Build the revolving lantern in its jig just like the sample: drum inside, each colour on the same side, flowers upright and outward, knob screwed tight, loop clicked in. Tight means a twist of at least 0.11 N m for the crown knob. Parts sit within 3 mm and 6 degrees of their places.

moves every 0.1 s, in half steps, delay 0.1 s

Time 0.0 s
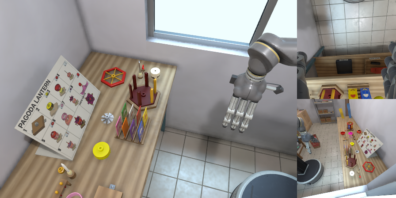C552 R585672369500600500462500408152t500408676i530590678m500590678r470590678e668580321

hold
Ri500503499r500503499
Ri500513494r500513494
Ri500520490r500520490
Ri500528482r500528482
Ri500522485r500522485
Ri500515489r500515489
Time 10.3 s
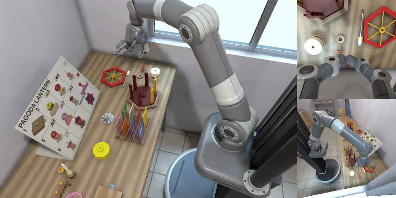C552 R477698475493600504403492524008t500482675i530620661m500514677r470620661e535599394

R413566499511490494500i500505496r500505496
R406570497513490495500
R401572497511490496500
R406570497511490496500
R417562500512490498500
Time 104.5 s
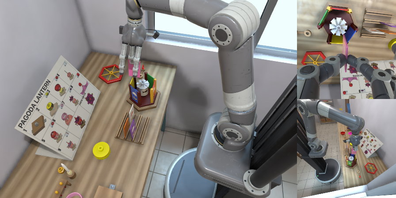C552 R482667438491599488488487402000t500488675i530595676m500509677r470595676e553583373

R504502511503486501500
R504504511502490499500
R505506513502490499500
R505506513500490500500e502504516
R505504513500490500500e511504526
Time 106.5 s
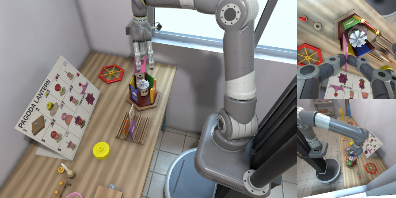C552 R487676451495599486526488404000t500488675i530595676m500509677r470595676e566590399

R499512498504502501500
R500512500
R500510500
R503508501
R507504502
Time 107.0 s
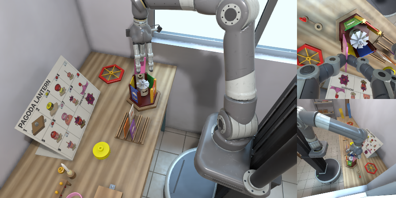C552 R487678450494599488525489404000t500488675i530595676m500509677r470595676e567589399

R504506501
R500510500
R493520498502500495500
R486532496505500490500
R486544496504500488500
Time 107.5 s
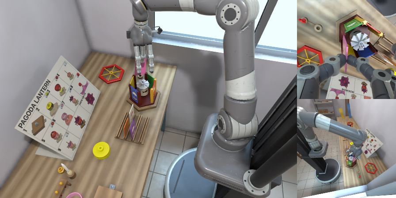C552 R487682450497599489525490404000t500488675i530595676m500509677r470595676e564590400

R490554497503500490500
R495560498
R499564498
R500558500500500500500
R500550500
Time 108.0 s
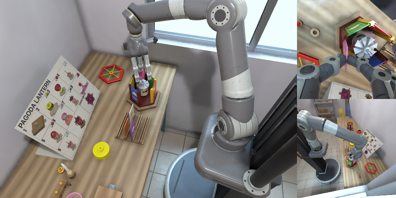C552 R485698450502599490524490404000t500488675i530595676m500509677r470595676e560595406

R500536500
R502524499
R500514500
R500508500
hold
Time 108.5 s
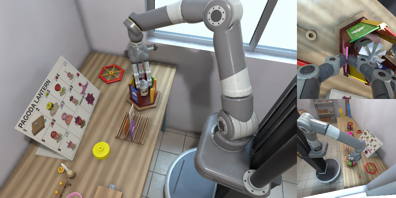C552 R485706450502599490525490404000t500488675i530595676m500509677r470595676e559597408

hold
hold
Rt500509496m500485493
R500496500t500503499m500495498
R500490500t500499500m500501500
R500484500t500498500m500502500
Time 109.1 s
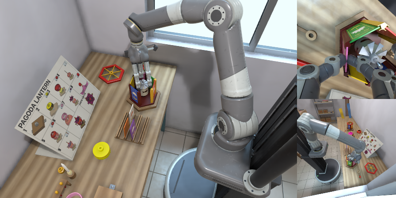C552 R485705450502599490525490404000t500488675i530595676m500510678r470595676e559596408

R499470498t500497500m500503500
R498458494500504500500t500500499m500499500
R492458484500514500500t500497500m500503500
R485464469500526500500i500510495m500504500r500510495
R475468454500540500500t500496501i500517491r500519489
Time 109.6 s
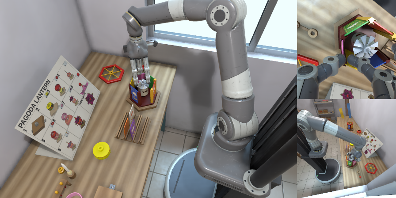C552 R483695446501600490514490401005t500485675i530597676m500513678r470596675e560592402

R470470440499550498500i500521487m500503500r500520488
R471476430497558499500i500518487r500519487
R476486426498562501500i500513490r500513490
R483498421500564500500i500509493r500509493
R486506418500566500500t500499500
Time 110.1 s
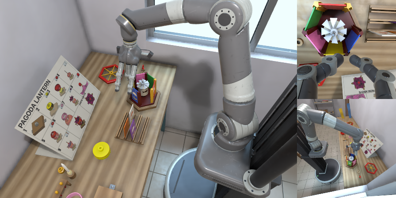C552 R476690430496599491466490407010t500482676i530621660m500516678r470621660e559587392

R488512419500566500500i500502498
R491516420498564501500
R491516420498564501500i500502498
R491516420500564500500i500503497
R490516419500564500500
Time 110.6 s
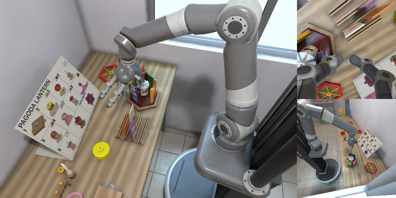C552 R473695405492600495414490450011t500482676i530622659m500516678r470624657e560581375

R490516419498564501500
R490516423498562501500
R490516425501562502500
R490514429501556502500
R492512435500550500500
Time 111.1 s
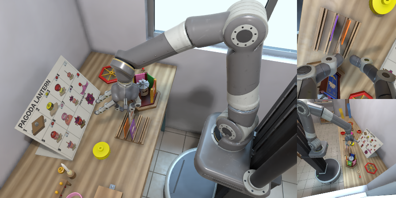C552 R470699384490599501401489507011t500481676i530622659m500516678r470624657e560580366

R494510453498538501500
R497506473498522501500
R498502488498510501500
hold
hold
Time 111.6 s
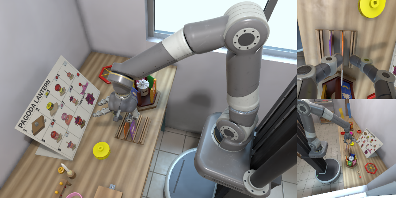C552 R469701377490599502404490527011t500481676i530622659m500516678r470624657e559580365

hold
R504508501
R508518499
R509530501
R507536502
R504530501
